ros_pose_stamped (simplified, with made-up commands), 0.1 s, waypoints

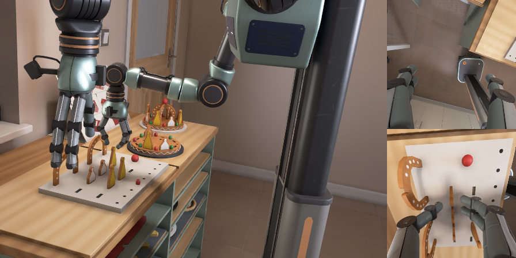R 453 -295 118, 0 0 -100, -96 29 0, 32, tips 0 -25 146, 12 24 147, -12 24 146. L 387 345 343, 0 0 -100, 0 -100 0, 126, tips 0 75 145, 12 -74 147, -12 -74 147. Base. Camera 207 964 573, -2 -96 -29, -100 -1 10
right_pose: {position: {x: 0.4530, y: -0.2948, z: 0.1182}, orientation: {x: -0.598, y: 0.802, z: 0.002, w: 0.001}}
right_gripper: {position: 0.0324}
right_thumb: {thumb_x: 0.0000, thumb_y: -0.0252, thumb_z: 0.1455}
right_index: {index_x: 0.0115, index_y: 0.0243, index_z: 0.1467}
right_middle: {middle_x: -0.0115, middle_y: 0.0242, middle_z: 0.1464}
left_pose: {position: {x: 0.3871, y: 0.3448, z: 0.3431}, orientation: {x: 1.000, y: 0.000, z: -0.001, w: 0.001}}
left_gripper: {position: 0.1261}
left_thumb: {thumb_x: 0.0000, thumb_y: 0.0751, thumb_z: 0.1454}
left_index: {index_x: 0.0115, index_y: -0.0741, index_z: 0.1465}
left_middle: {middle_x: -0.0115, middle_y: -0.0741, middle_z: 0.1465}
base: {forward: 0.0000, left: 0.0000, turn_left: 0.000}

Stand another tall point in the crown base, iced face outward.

right_pose: {position: {x: 0.4536, y: -0.2961, z: 0.0745}, orientation: {x: -0.598, y: 0.802, z: 0.002, w: 0.001}}
right_gripper: {position: 0.0175}
right_thumb: {thumb_x: 0.0000, thumb_y: -0.0172, thumb_z: 0.1455}
right_index: {index_x: 0.0115, index_y: 0.0163, index_z: 0.1467}
right_middle: {middle_x: -0.0115, middle_y: 0.0174, middle_z: 0.1464}
left_pose: {position: {x: 0.3871, y: 0.3444, z: 0.3432}, orientation: {x: 1.000, y: 0.000, z: 0.000, w: 0.000}}
base: {forward: -0.0005, left: 0.0000, turn_left: 0.000}
